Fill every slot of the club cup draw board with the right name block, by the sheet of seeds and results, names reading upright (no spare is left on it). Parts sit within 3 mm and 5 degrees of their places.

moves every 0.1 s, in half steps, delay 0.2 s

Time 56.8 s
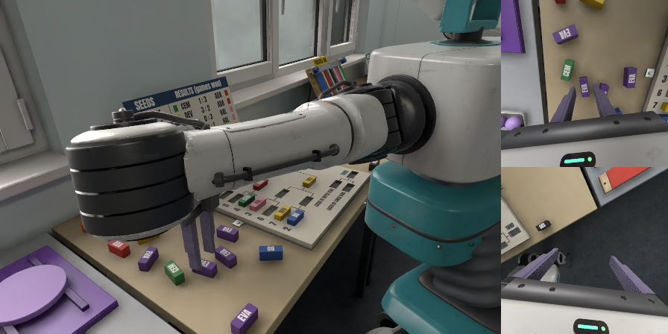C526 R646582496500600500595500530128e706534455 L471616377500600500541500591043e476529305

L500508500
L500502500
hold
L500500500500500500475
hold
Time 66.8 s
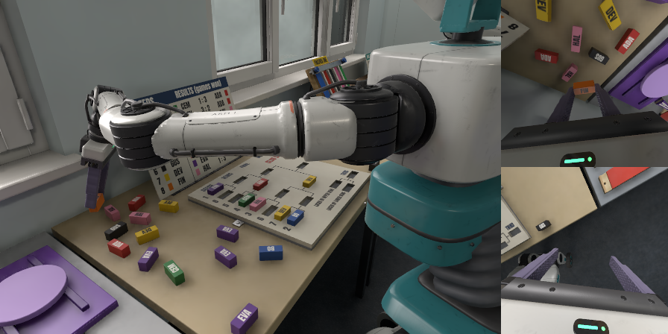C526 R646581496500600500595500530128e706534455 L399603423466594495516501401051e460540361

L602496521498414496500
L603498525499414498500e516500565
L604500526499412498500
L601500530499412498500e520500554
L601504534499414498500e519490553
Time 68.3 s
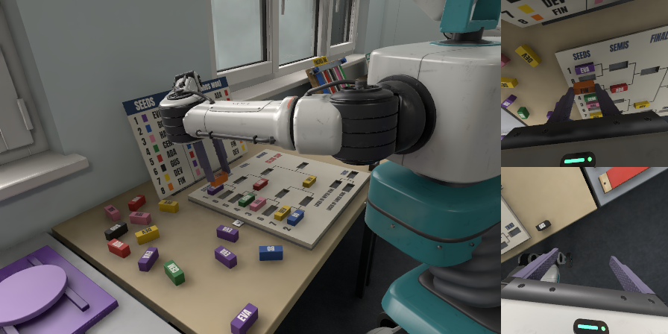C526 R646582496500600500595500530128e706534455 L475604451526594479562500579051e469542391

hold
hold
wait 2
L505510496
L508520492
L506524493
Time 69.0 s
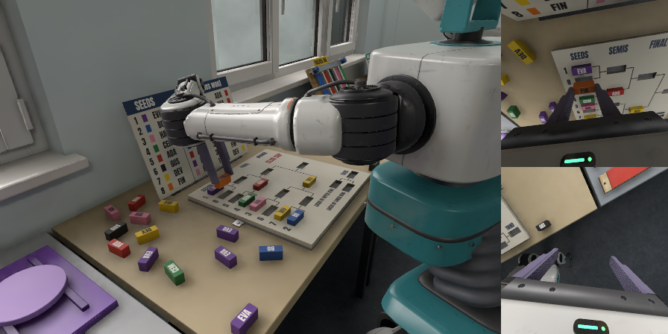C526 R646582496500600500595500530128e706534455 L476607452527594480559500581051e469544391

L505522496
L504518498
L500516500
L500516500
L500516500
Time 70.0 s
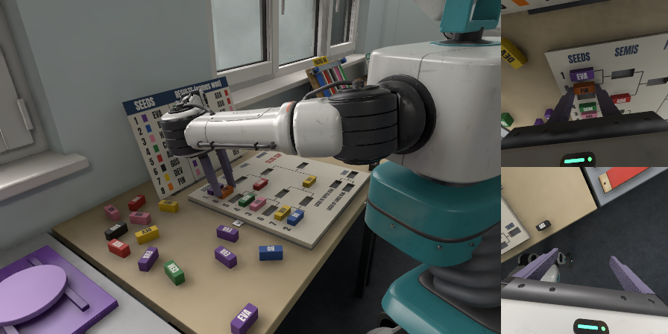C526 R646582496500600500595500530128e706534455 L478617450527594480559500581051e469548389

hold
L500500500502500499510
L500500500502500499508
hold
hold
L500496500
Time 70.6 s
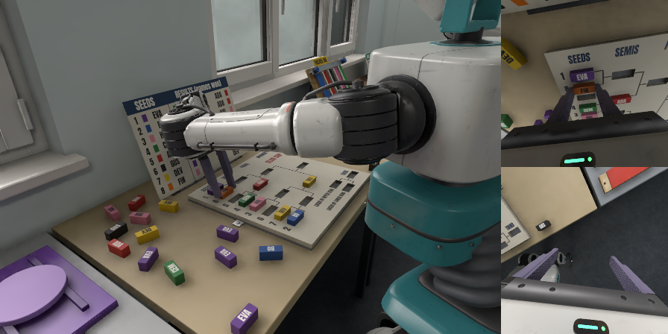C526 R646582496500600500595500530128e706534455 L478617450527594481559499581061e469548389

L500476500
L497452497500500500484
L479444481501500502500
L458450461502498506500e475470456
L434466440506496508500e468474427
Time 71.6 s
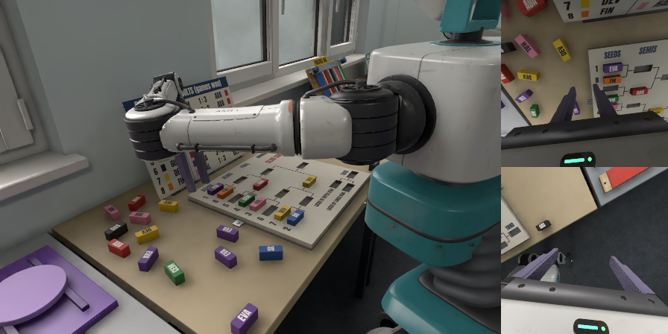C526 R646582496500600500595500530128e706534455 L460603433519597487557499582043e461541368

L412504417507496512500
L410508418507496512500
L410512418507496512500
L413512421507496512500
L430510436505498511500
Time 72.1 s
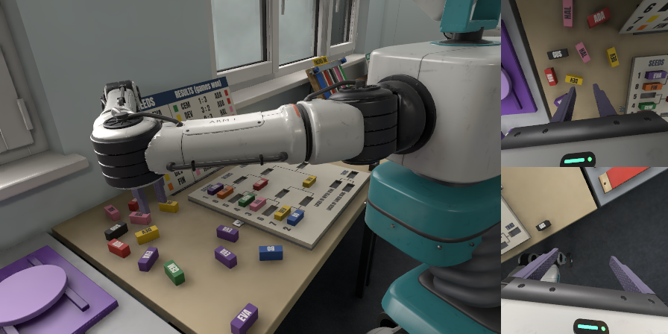C526 R646582496500600500595500530128e706534455 L435604410508600495554499584043e460540344

L451510455504498509500
L474514478
L489516494
L497512503
L499504503
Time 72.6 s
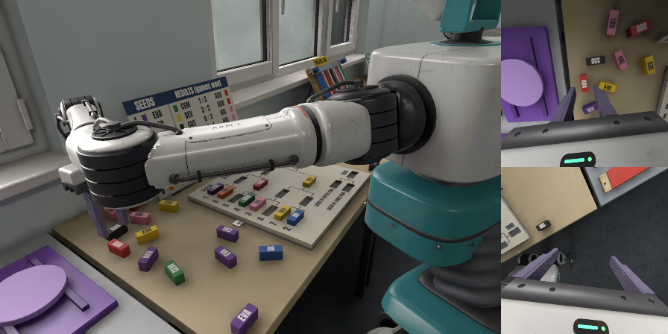C526 R646582496500600500595500530128e706534455 L419607395500600500551499586043e462539333

hold
hold
L503524501
L503546501
L500548500500498500500
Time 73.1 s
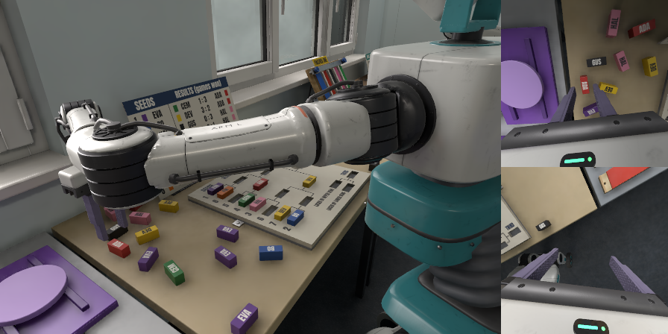C526 R646582496500600500595500530128e706534455 L418609395500600500551500586043e462539334

L500538500500498500482
L500526500
L500516500
hold
hold
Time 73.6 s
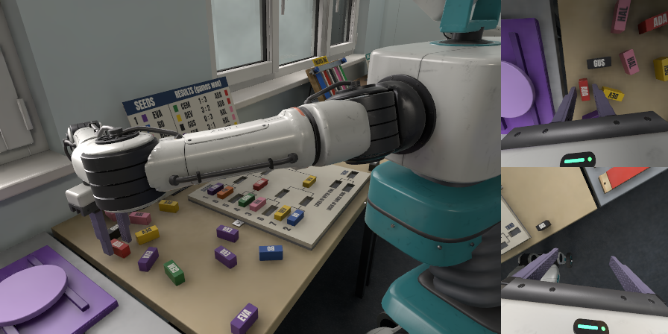C526 R646582496500600500595500530128e706534455 L419620395500600500551500586028e461541335

L500500500500500500475
hold
hold
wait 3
L500468500e501488493
L503436503500498500500e501478491
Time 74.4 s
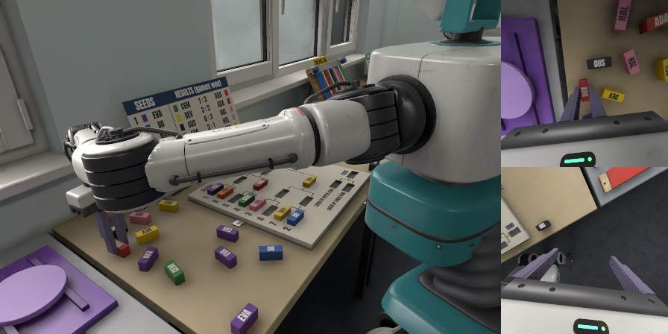C526 R646582496500600500595500530128e706534455 L419620395500600500551500586020e461542335

L524426516500486500500
L549436534500470500500
L574458554500454500500
L594478570499442498500
L600490576499438498500
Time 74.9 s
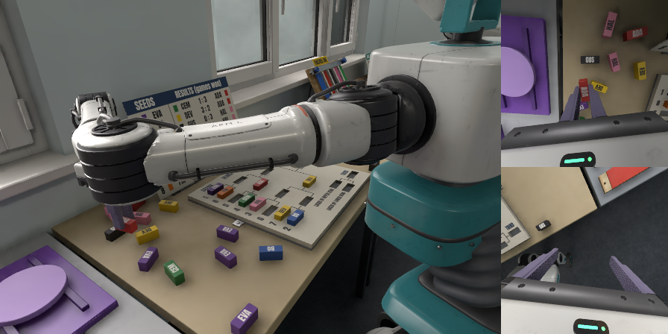C526 R646582496500600500595500530128e706534455 L426605401499600501536500593020e462538334

L599494574501436497500
L599496574502434499500
L599500574502434499500
L600504576501436497500e497506571
L602506575501436497500e500502580
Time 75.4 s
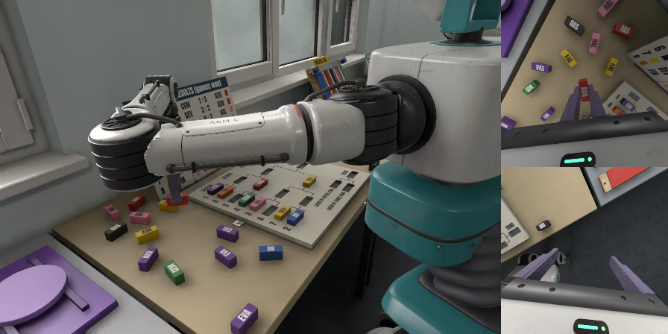C526 R646581496500600500595500530128e706534455 L453602421499600500478500598020e460539344

L600508576500436500500e506508582
L596512571500438500500e511510584
L580512558502448499500
L556510542502462499500
L528512521502480499500
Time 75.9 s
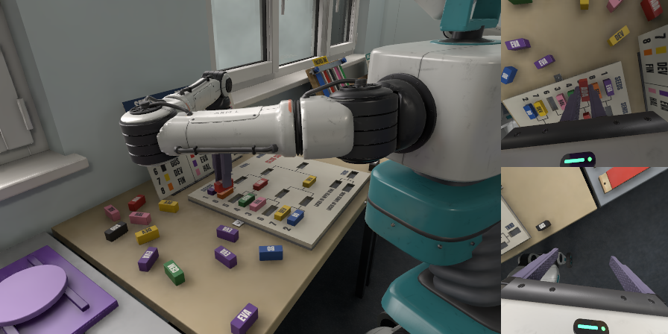C526 R646582496500600500595500530128e706533455 L480605441499600499428500569020e460541367

L506516504
L497512497
hold
hold
L500500500
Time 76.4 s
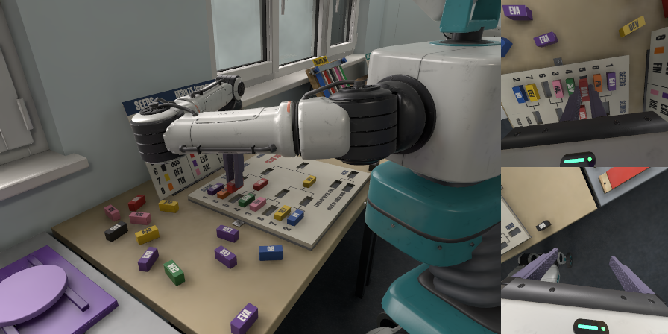C526 R646581496500600500595500530128e706534455 L485608445500600500419499559020e462543373

L500502500
L500516500
L500530500499500498500
L500532500
L500524500
L500518500
L500518500
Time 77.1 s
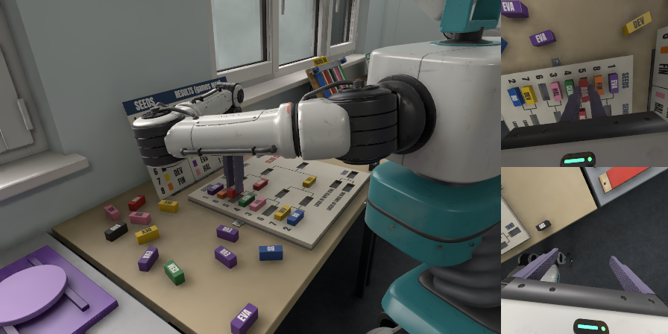C526 R646582496500600500595500530128e706534455 L485613445500600500419500559020e462546373

L500518500
L500514500
L500508500
hold
hold
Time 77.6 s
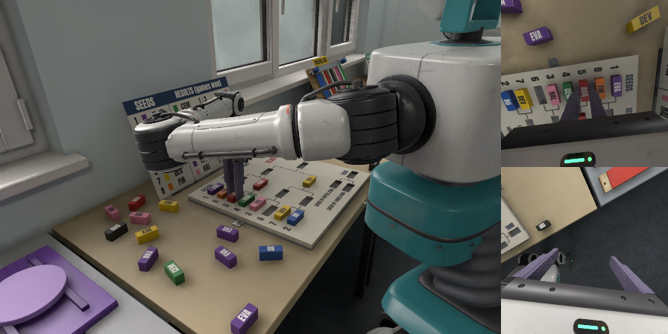C526 R646582496500600500595500530128e706534455 L485618445500600500419500559020e462548373

L500500500500500500510
L500500500500500500508
hold
hold
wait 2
L500496500
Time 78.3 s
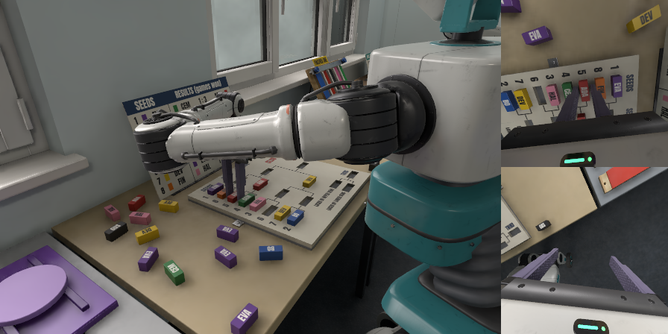C526 R646582496500600500595500530128e706534455 L485618445500600500419500559030e463548373

L500476500
L497452499500502500515
L482442492500520500500
L463448485500542500500
L444464475500564500500e489476463
L431482468500580500500e490482454
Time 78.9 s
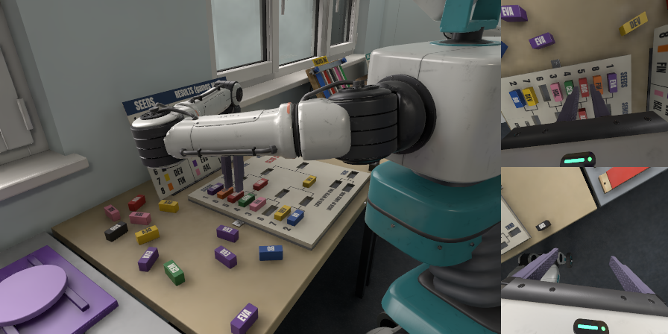C526 R646582496500600500595500530128e706534455 L484610444500600500423500564028e462545372

L426492468500586500500e492488454
L425494466500588500500
L425494466498590501500
L424494467499590503500
L424496468501588502500
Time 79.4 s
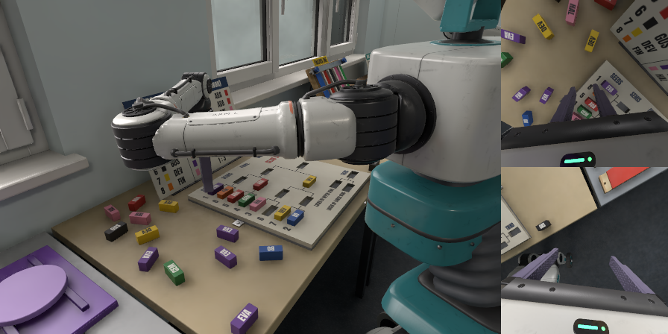C526 R646582496500600500595500530128e706534455 L465604436501600501485500599043e459540361

L426498468500588500500
L425500466500590500500
L425502466501590502500
L426504468501588502500e499492487
L424506468499588503500
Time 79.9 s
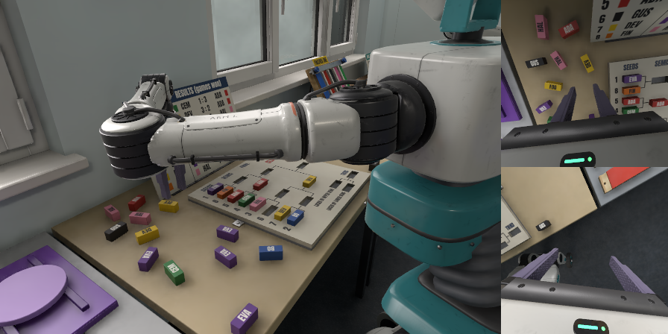C526 R646582496500600500595500530128e706534455 L445603426501600500564499577043e459540353

L424506467499590503500
L425508466501590502500
L426508468501590502500
L429508469501586502500
L443508476501570502500
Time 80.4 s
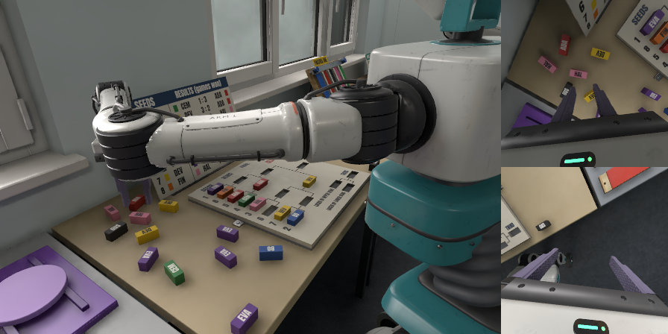C526 R646582496500600500595500530128e706533455 L424605417501600500600499503043e459539351

L458508483499550503500
L478512494499528503500
L496516502
hold
L500504500500500500500
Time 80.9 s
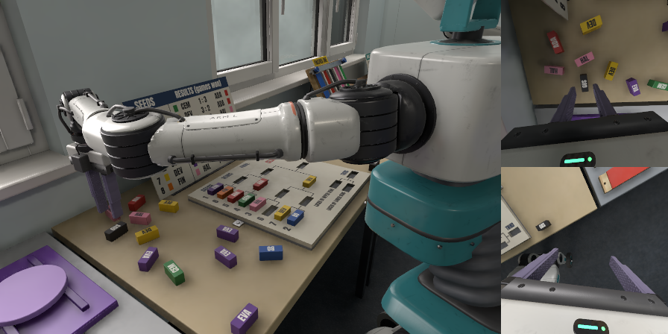C526 R646582496500600500595500530128e706533455 L411607411500600500586500449043e459540354

hold
hold
L501522502
L501544502500502500500e501506502
L500548500
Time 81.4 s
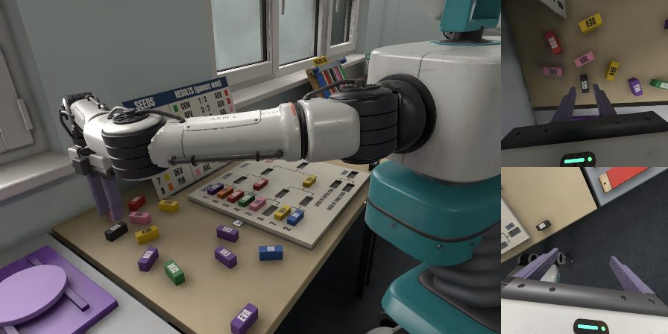C526 R646582496500600500595500530128e706533455 L411609412500600500586500449043e459541354

L500536500500502500482
L502526499
L500518500
hold
hold
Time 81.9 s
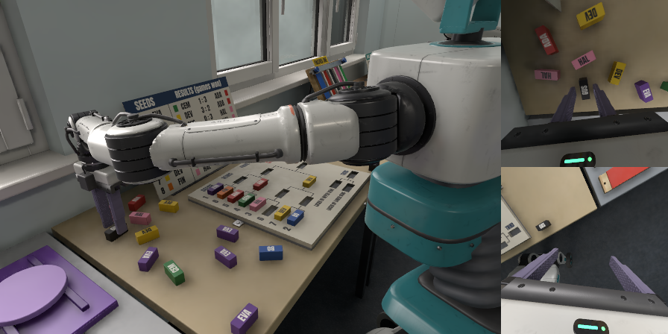C526 R646581496500600500595500530128e706534455 L411618412500600500585500448043e459543355

L500500500500500500475
L500500500
hold
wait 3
L500468500
L504436500
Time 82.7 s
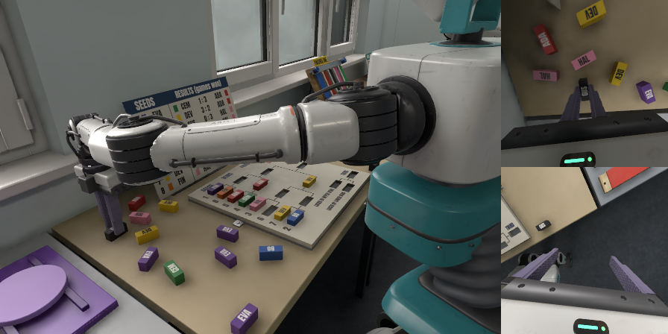C526 R646582496500600500595500530128e706534455 L411620412500600500585500448020e459544355

L530426505
L560438508
L592460514500502500500
L615478517
L627490519499504498500
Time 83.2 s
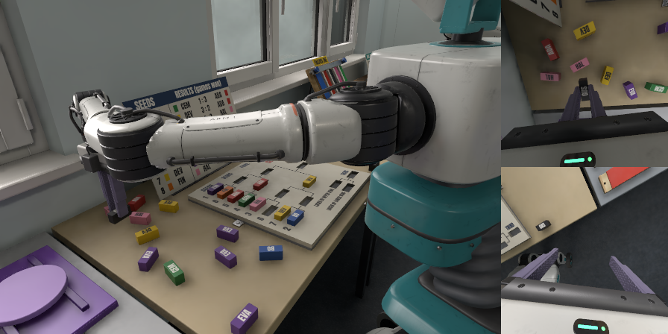C526 R646582496500600500595500530128e706534455 L417606413499600500585500448020e459539350

L628494521e501494487
L627496519498504496500e500494496
L629496520e499498507
L629502520499502498500
L628504521499504498500
